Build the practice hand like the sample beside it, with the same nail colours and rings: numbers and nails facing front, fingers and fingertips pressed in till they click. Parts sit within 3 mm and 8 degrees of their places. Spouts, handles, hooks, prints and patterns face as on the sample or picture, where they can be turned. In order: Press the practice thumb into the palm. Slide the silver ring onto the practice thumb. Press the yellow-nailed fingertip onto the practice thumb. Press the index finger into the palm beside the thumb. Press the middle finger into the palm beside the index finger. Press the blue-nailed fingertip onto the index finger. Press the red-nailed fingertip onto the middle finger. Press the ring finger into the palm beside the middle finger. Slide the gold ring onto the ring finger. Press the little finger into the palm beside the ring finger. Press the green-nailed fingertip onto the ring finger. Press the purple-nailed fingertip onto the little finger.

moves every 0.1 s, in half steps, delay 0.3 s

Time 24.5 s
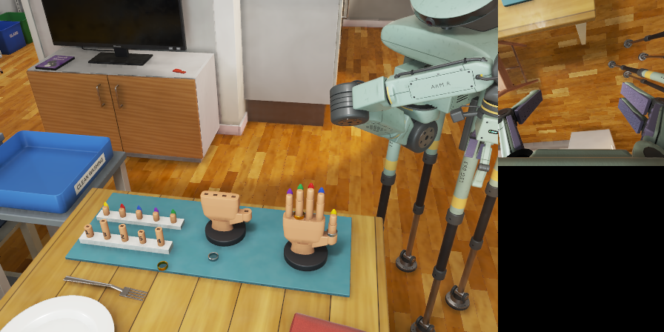C533 R619647464493600497537505593120e555626509

hold
R500496500
R500484500e500484500
R500466500e500466500
R500452500e500452500
R500444500e502450499
R500446500e502450499
R500452500e502452499
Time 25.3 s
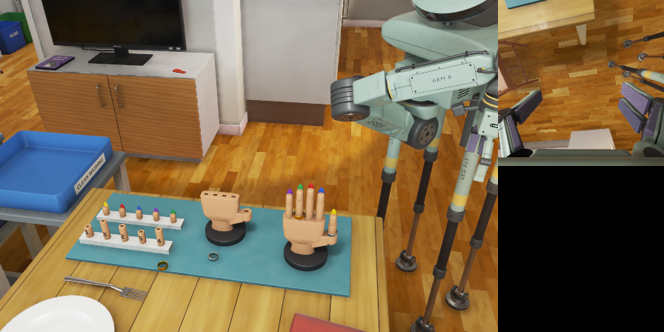C533 R619643464493600497537505593120e555623509

R500456500e500454500
R500454500e500454500
R500456500e500456500
R500460500e498458501
R500472500e496464499
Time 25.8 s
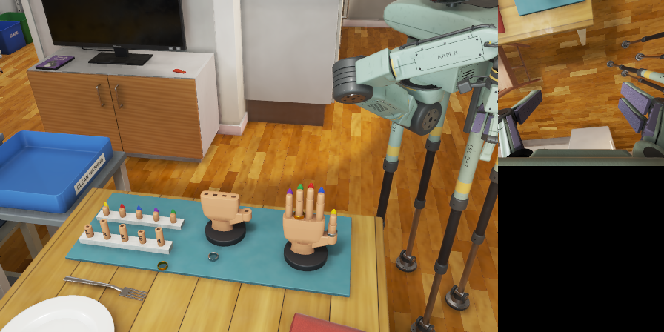C533 R619630464493600497537505593120e555610509

R500488500e496480499
hold
hold
hold
hold
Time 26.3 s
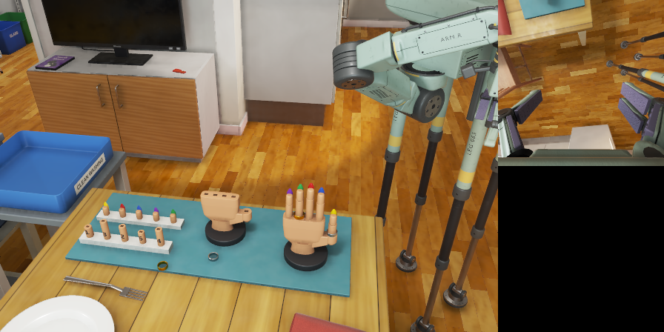C533 R619622464493600497537505593120e555601509

R500498500
B503498500
B507494499
B513489498
B519485497
B525481496
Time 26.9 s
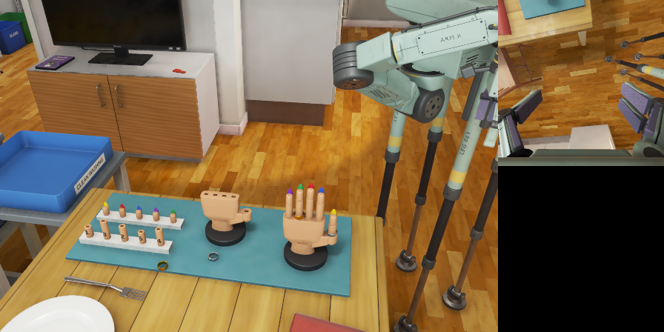C533 R619622464493600497537505593120e555601509

B529477495
B534473495
B539469494
B543466494
B546463493
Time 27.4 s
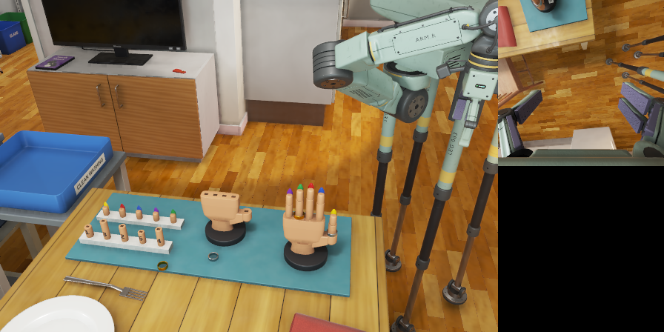C533 R605622465493600497538505592120e541601512

B549461493
B552458492
B555456492
B556455491
B558454491
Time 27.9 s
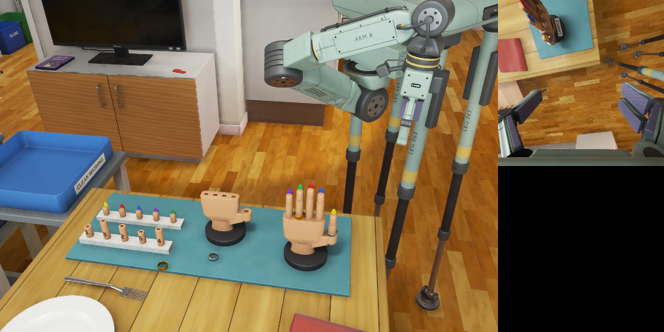C533 R574622469493600497540505592120e510601516

B559453491
B560452491
B559452491
B558453491
B556456492
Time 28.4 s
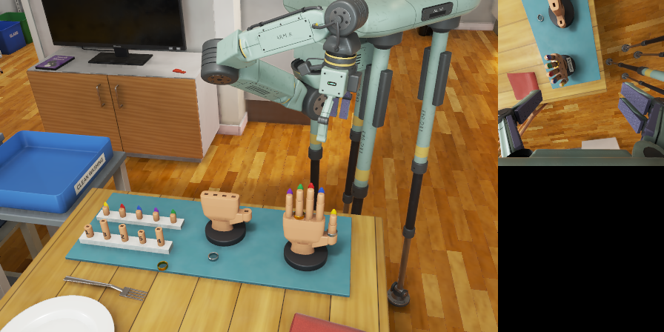C533 R533622474493600498543505590120e471601524

B554457492
B553458492
B549461492
B545464493
B542466494
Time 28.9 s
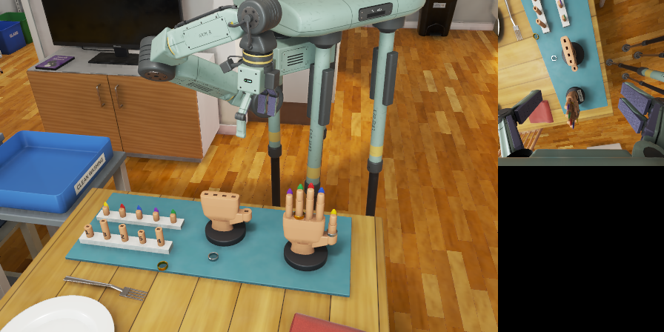C533 R492622481493600498546505589120e431601533

B538470494
B534473495
B529477496
B524481497
B518486497
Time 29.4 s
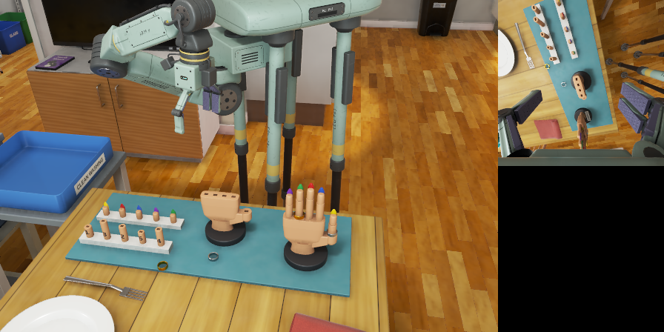C533 R459622488493600498548505588120e401601541

B512490498
B507494499
hold
hold
hold
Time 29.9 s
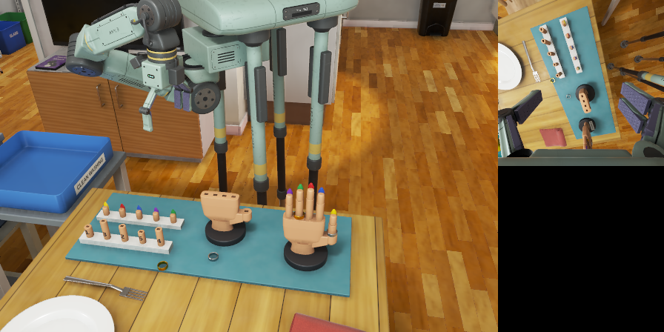C533 R443622491493600498549505587120e386601545

R485506494494496502460
R468514488487492505460
R440530478474484509460
R420544470462476513460e443546568
R403556463459468516460e436552592
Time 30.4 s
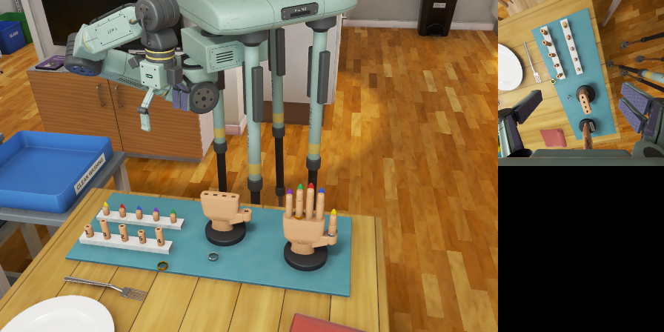C533 R442623491493600497548506588119e384601545

R394564462464464519460e439570587
R396568462481464517460e454562575
R396572462496464514468e468552562
R398574467515466507500e480546528
R400578469532466500500e489546491
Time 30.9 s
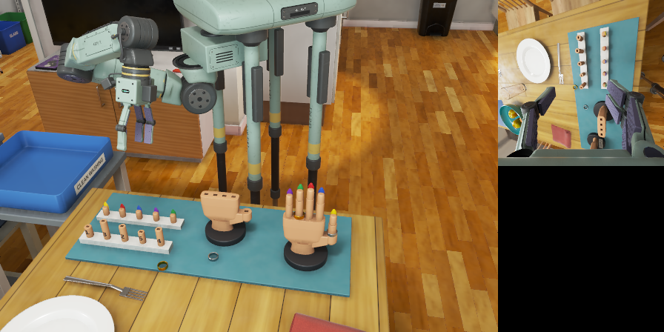C533 R421634483486593466525537590080e371614561

R407582469546468493500e502514470
R417580473551470489500e511500452
R437572482543478490500e512494456
R465562491527486493500e510492469
R484550497515494495500e506494485
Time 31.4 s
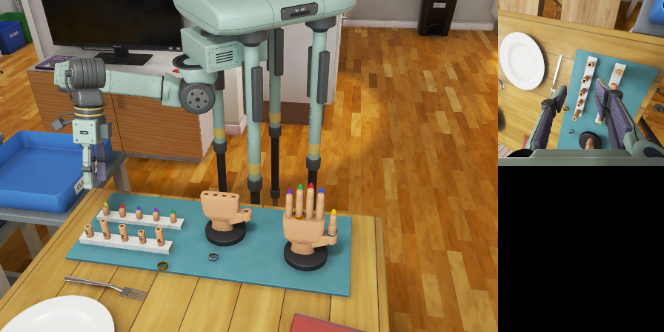C533 R396654475492597478495522597049e366625566

R496536499504498499500e499502498
R500522500
R500512500
hold
hold
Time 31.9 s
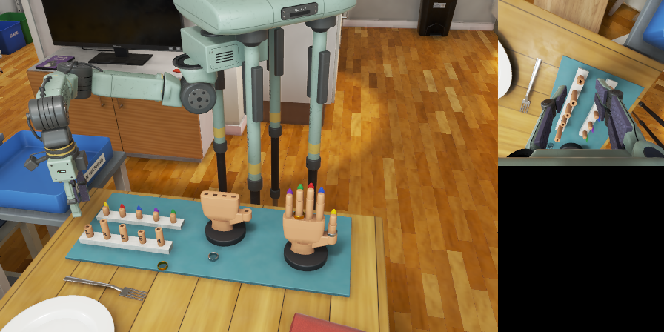C533 R386668472501600500484500599049e368624559

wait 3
R500510500500500500481
R500522500
R500540500
R500552500
R500554500502500499500
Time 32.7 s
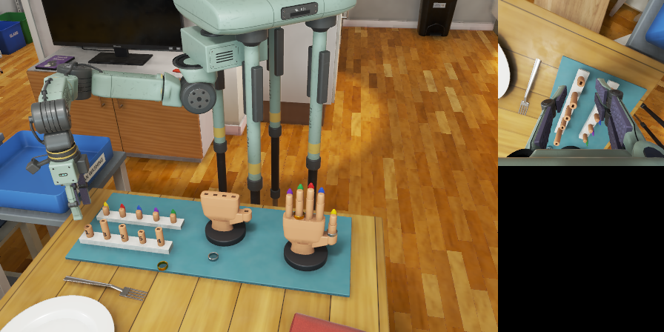C533 R386670472500600500484500599048e368625560

R498548501e496518501
R500534500
R500522500
R500514500
hold
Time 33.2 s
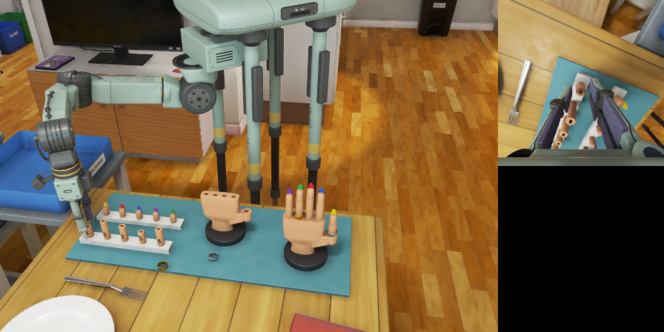C533 R386682472500600501484500599030e366632560

R500504500
hold
hold
hold
hold
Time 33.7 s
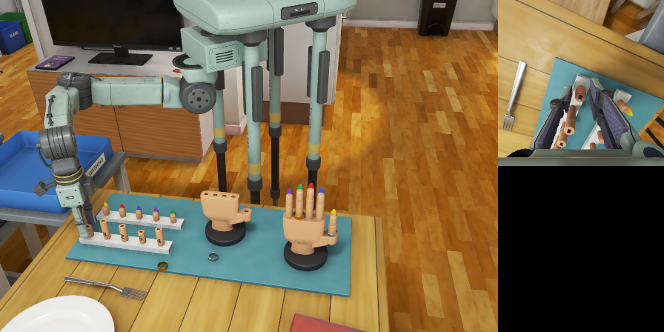C533 R386686472500600500484500599030e366633560

R510510503
R518522504500500500470
R516520503
R506510500
R500502500
hold
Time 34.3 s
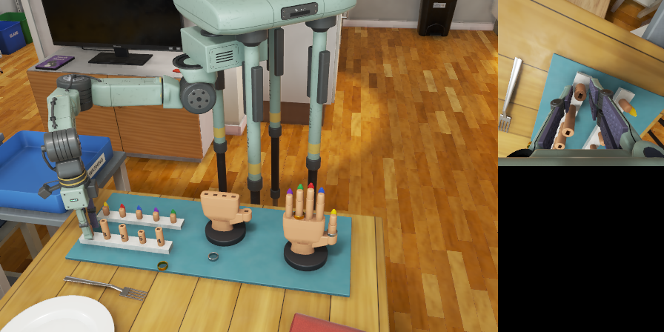C533 R388689473500600501484500599026e366634560

hold
R500486500
R500464500500504500500
R508432504501524502500e508456499
R520408508501548502500e513440500
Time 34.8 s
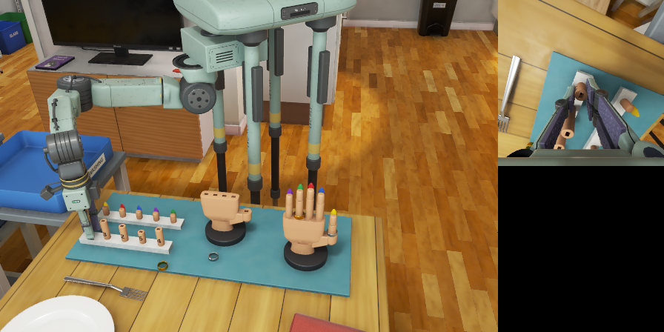C533 R389689473500600500484500599017e366635560

R543394515500568500500e516428505
R565398522500578500500e521426506
R586412530500588500500e525422506
R602428533500594500500e529424505
R610444532499596498500
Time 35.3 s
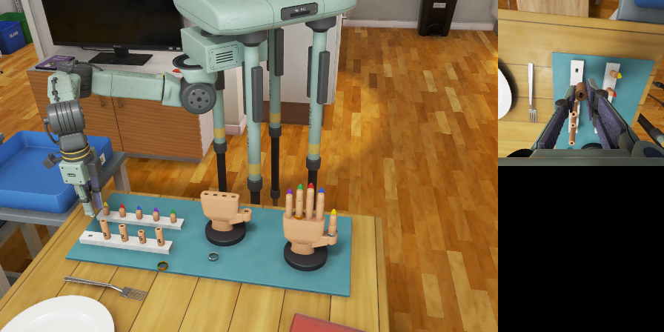C533 R395669475500600500520500598017e368624560

R613458527499594498500e526454485
R618468523501598497500e531456474
R623476519501600497500e534466459
R627482512499602498500e530490439
R625488506499598498500e530510422
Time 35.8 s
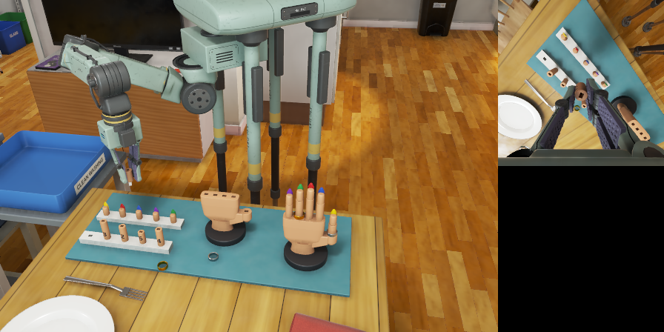C533 R421653482499600499585501552017e375606560

R623496496499598498500e537524403
R628500490499600498500e548538386
R627506482499600498500e560536386
R631512474499600498500e578524393
R624518468499592498500e585512409
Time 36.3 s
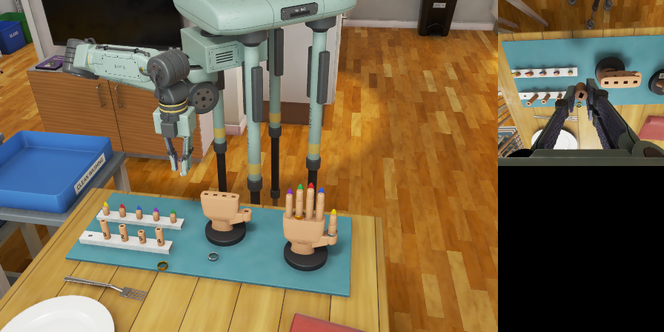C533 R453650484499600500595501468017e384603544

R622524462497588499500e592508418
R603532462497576499500e581502441
R578536467497560499500
R540544480497542499500
R503548490497524499500
